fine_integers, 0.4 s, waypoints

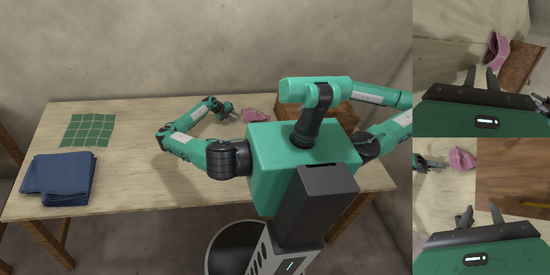R 500 -261 220, 28 31 -91, 21 -94 -26, 40. L 669 39 32, 5 -79 -61, 3 -61 79, 25. Base. Camera -503 401 1169, 67 -11 -74, -12 -99 3
50043,-26077,22035,-28006,-2417,-4444,4039,66889,3943,3214,22257,567,388,2467,0,0,0

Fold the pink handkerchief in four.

50047,-26083,22033,-28006,-2417,-4444,4038,67300,-224,2637,21709,647,223,2467,6,18,-2
